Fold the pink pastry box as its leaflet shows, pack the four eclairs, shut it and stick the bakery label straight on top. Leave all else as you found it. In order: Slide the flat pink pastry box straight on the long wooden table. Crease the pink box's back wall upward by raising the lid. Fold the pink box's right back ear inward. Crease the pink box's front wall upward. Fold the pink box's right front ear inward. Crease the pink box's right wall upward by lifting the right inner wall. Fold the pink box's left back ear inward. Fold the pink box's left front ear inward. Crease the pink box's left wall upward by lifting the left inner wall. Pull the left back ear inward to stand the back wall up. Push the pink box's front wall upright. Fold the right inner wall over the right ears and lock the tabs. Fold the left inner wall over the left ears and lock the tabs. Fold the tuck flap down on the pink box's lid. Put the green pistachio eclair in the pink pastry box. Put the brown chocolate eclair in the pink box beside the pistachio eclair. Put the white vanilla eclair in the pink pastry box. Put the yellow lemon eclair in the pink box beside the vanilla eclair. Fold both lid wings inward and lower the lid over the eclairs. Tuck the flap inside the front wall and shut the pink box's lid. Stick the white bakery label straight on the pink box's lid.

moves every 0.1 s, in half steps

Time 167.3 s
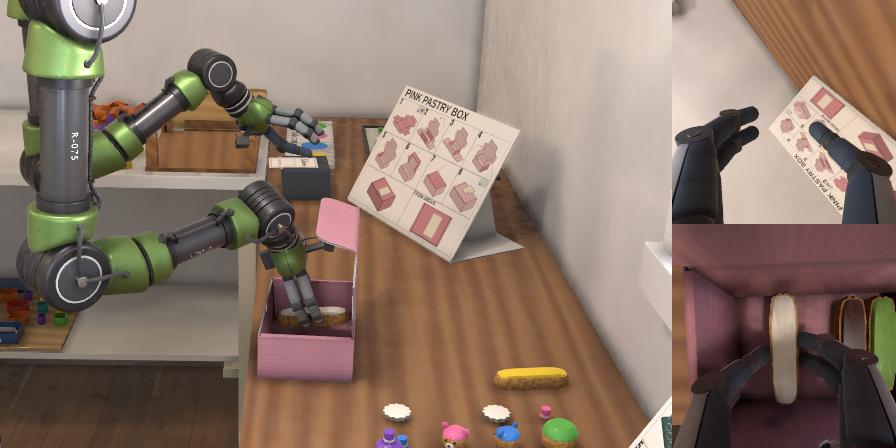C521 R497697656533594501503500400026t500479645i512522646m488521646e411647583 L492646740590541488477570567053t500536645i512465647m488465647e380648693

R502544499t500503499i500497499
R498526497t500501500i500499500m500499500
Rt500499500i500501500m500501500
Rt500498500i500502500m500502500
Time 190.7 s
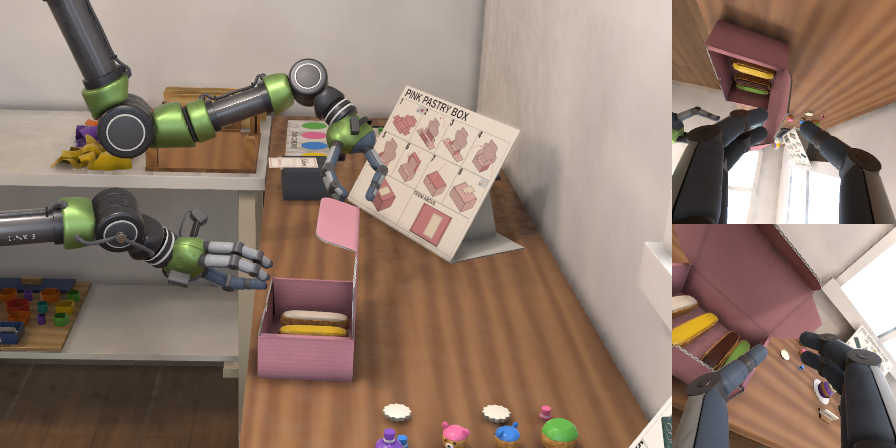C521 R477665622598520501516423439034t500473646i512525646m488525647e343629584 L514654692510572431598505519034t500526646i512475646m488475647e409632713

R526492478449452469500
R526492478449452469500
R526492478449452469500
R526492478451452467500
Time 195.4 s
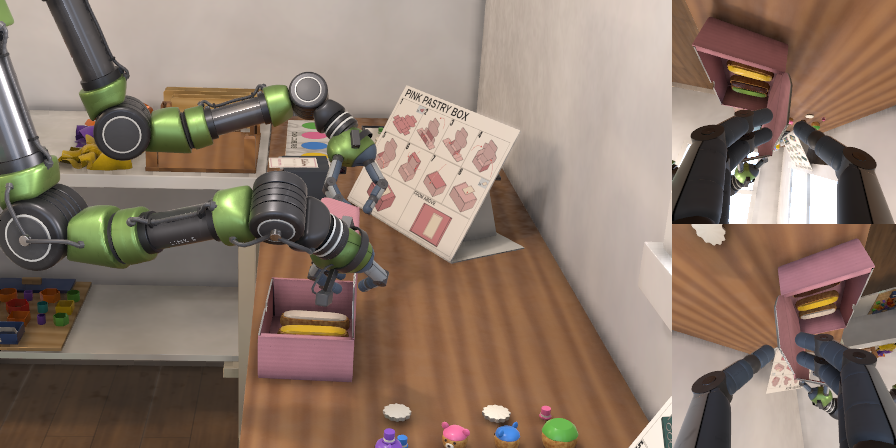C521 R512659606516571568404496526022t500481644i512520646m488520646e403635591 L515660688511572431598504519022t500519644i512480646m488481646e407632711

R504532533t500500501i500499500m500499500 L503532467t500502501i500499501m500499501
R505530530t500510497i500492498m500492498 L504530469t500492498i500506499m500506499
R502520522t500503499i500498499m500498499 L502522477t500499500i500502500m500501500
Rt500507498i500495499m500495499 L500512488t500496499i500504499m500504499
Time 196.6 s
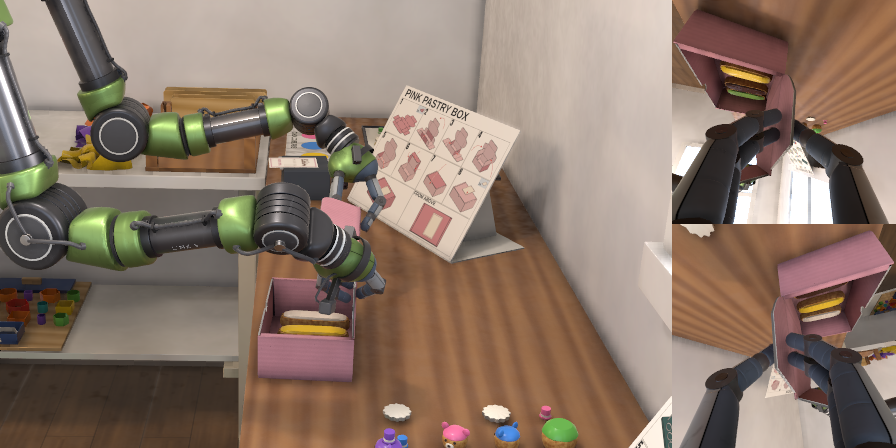C521 R513664610516571568404496526003t500490646i512510647m488510647e402635592 L516665683511572431598503519004t500510646i512490647m488489647e407633710

Rt500499500i500495500m500497500 Lt500497500i500505500
Ri500495500m500500499 Lt500501500i500505500
Rt500506498i500498499m500495498 Lt500496498i500502499m500505498
Rt500515494i500493496m500489496 Lt500488494i500507496m500511495
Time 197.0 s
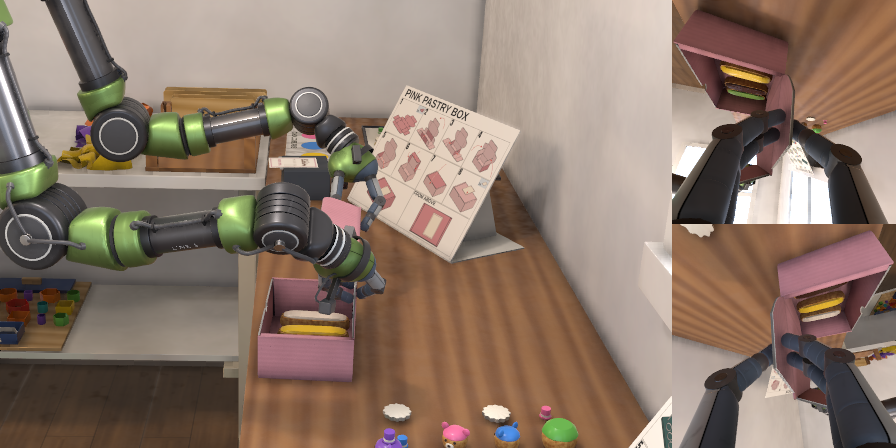C521 R513664610516571568404496526001t500490645i512506646m488509647e402635592 L516665683511572431598503519001t500509645i512493647m488490647e407633710

Rt500521489i500488493m500484493 Lt500480490i500511494m500516493
Rt500520489i500486493m500482492 Lt500479489i500514493m500517492
Rm500482491
Ri500486493 Lt500482490
Li500514493
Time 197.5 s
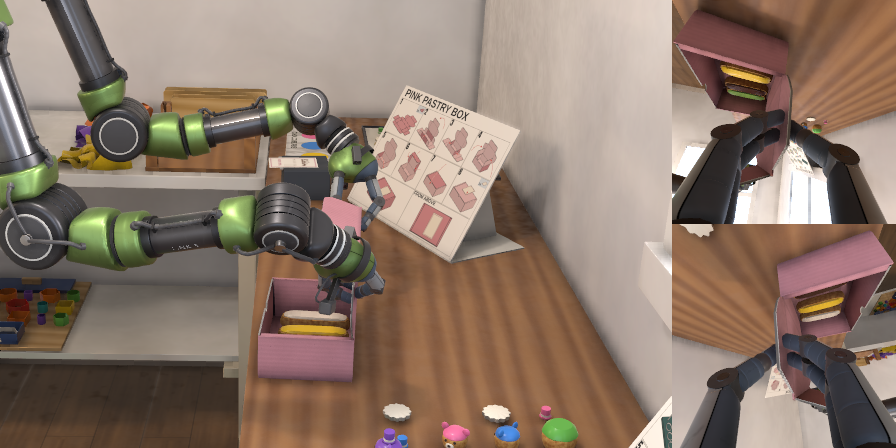C521 R513664611516571568404496526000t500492645i512506646m488508647e402635592 L516665683511572431598503519000t500507644i512494646m488490646e407633710

L496498500500498500500
L491498501498486501500
L485498498498470501500
L479498497498458501500
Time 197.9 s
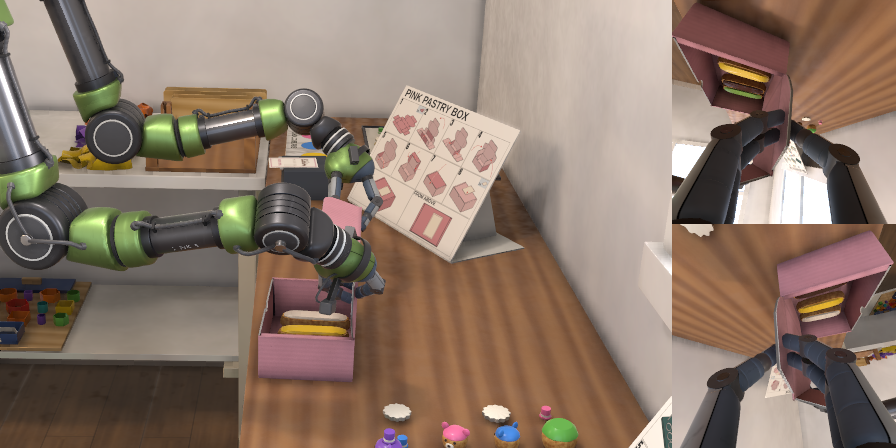C521 R513665611516571568404496526000t500492645i512506646m488508647e402635592 L515665683516571432596504528000t500507644i512494646m488490646e404634709

L476498496498454501500
L475498495498452504500
L477498493496452505500
L477498491496452505500
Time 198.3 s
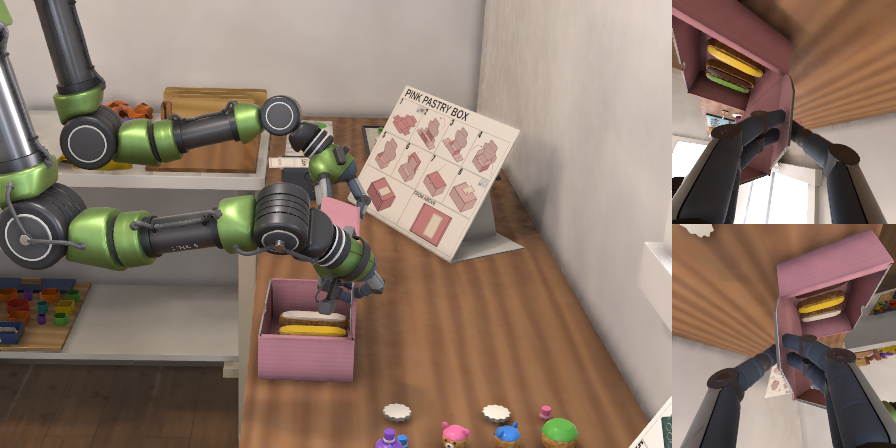C521 R513664610516571568404496526000t500492645i512506646m488508647e402635592 L512665682532571437586507551000t500507644i512494645m488490646e394636707

L476498489495452503500
L477498486493452504500
L476498485492452505500
L478498481492452505500
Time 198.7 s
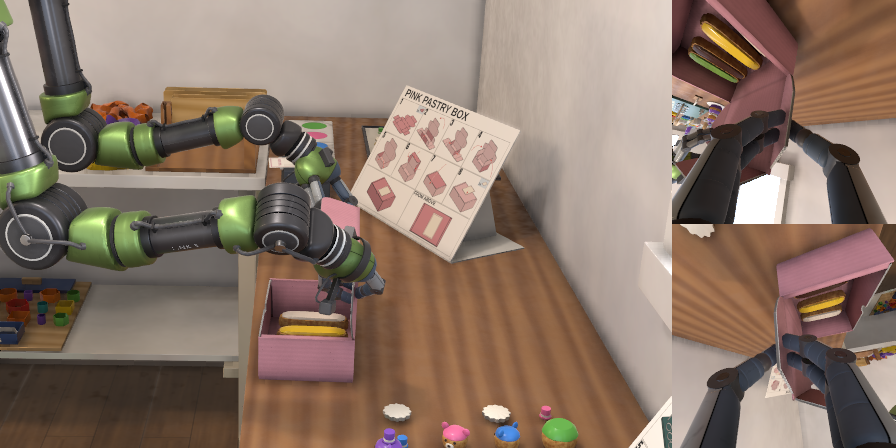C521 R513664610516572568404496526000t500492645i512505646m488508647e402635592 L509665680546570445569511571000t500507644i512494645m488490646e387637706

L480498480493452504500
L482500476494452502500
L484498475494452502500
L486500474494452502500
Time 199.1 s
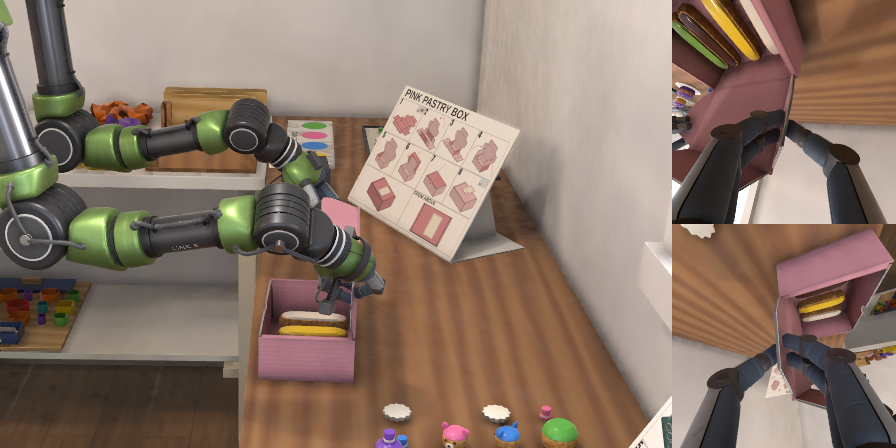C521 R513664610516572568404496526000t500492645i512505646m488508647e402635592 L506665677557570457548514587000t500507644i512494645m488491646e383637706

L487498473494452502500
L491498470496452500500
R497498502500504500500 L493498471496456500500
R492498505500516500500 L496498479497468499500
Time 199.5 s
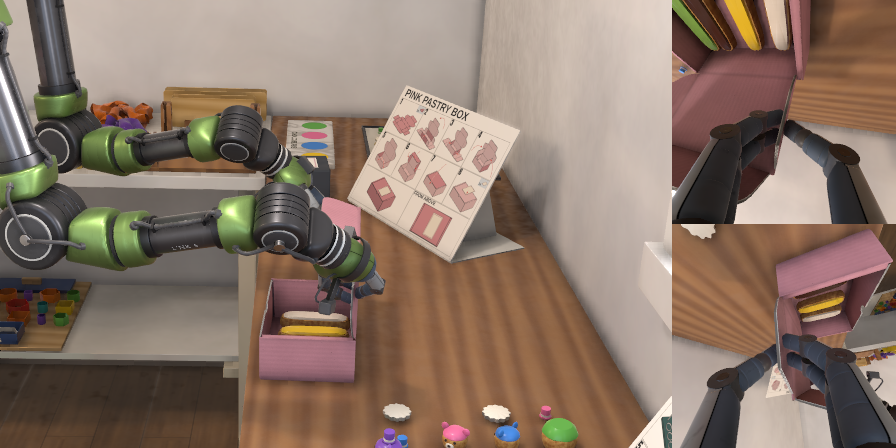C521 R513664610517572568404496527000t500492644i512505646m488508647e402635592 L505665674566569471524516596000t500506644i512493646m488491646e384637704

R485498507501530502500 L497498488497482499500
R479498508501540502500
R475500509502546503500
R474500512502548503500
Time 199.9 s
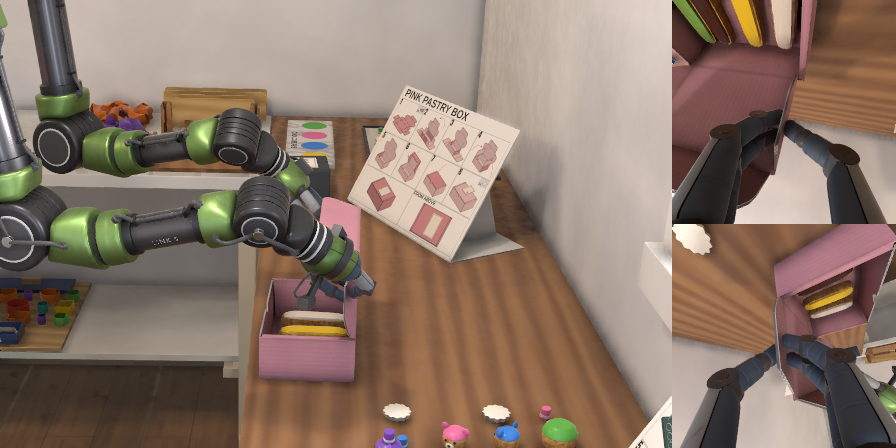C521 R511664611529571564412495547000t500492645i512505645m488508647e395636594 L505665673568569475519517597000t500506644i512493646m488491646e385637703

R474500512505548504500 Lt500483491i500516492
R476500515505548504500
R476500515505548504500
R476500518506548506500
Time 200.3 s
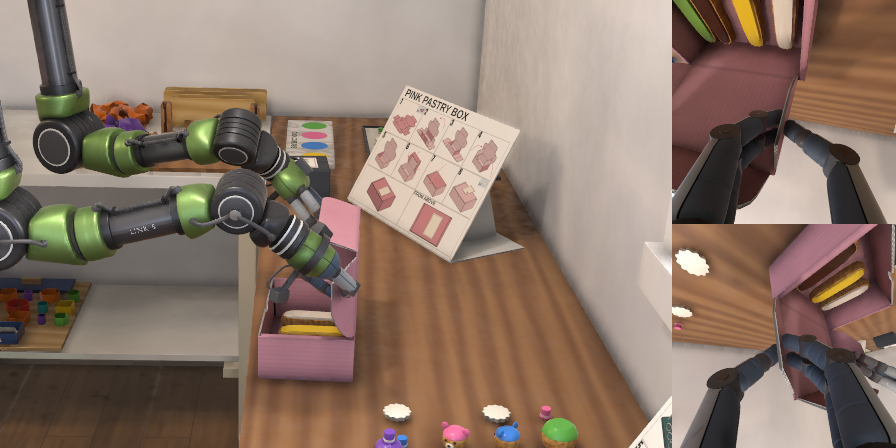C521 R508664612543571556427492568000t500492644i512505645m488508647e386637596 L505665673568569475519517597000t500506644i512493646m488491646e385637703

R477500520508548505500
R478500521508548505500
R480500525507548503500
R483500525507548503500
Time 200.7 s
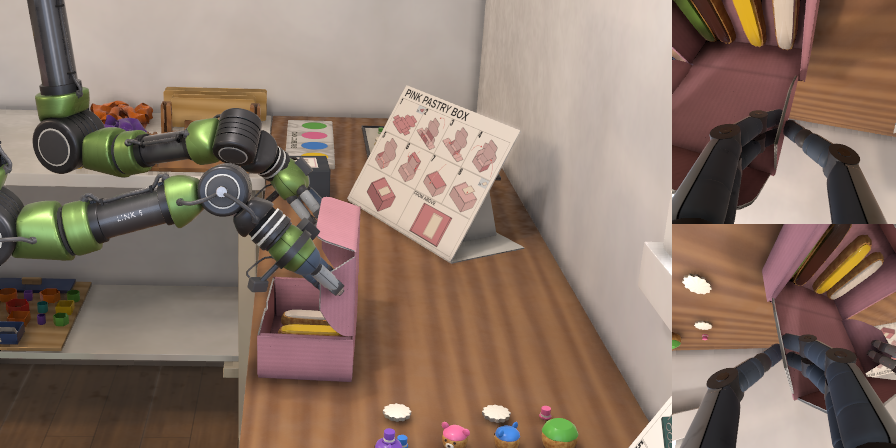C521 R505664615555570546447487584000t500492644i512505646m488507646e380638597 L505665673568569475519517597000t500506644i512493646m488491646e385637703

R484500527506548501500
R487500527506548501500
R488500529504548500500
R492498531504548500500
